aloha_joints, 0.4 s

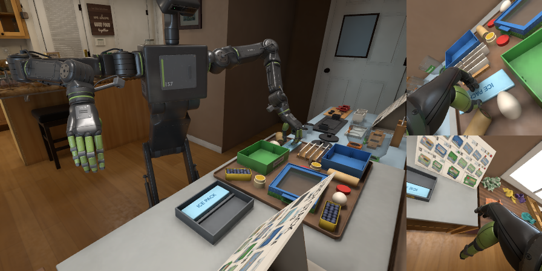R joints 100 81 -99 119 -109 65 -137, 442 -349 221, -7 1 -100, 100 0 -7, 96, tips 15 -12 123, 21 106 124, 4 106 125, -13 107 122, -28 104 102. L joints 30 103 -78 119 15 -31 97, 309 498 45, 0 0 -100, -92 -39 0, 25, tips 13 -23 125, 24 -64 125, 6 -63 125, -10 -41 66, -21 -39 60. Torso joints 452. Base. Camera 1046 -308 512, -84 38 -40, 41 91 0
[0.524, 1.794, -1.360, 2.074, 0.263, -0.536, 1.689, 0.27, 0.013, -0.023, 0.125, 0.024, -0.064, 0.125, 0.006, -0.063, 0.125, -0.010, -0.041, 0.066, -0.021, -0.039, 0.060, 1.754, 1.418, -1.725, 2.079, -1.905, 1.132, -2.395, 1.00, 0.015, -0.012, 0.123, 0.021, 0.106, 0.124, 0.004, 0.106, 0.125, -0.013, 0.107, 0.122, -0.028, 0.104, 0.102, 0.452, 0.000, 0.000, 0.000]

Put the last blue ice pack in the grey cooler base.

[0.515, 1.843, -1.314, 2.110, 0.338, -0.533, 1.636, 0.20, 0.015, -0.030, 0.124, 0.023, -0.064, 0.125, 0.006, -0.063, 0.125, -0.009, -0.041, 0.066, -0.021, -0.039, 0.060, 1.754, 1.418, -1.725, 2.079, -1.906, 1.132, -2.394, 1.00, 0.015, -0.012, 0.123, 0.021, 0.106, 0.124, 0.004, 0.106, 0.125, -0.013, 0.107, 0.122, -0.028, 0.104, 0.102, 0.452, 0.000, 0.000, 0.000]
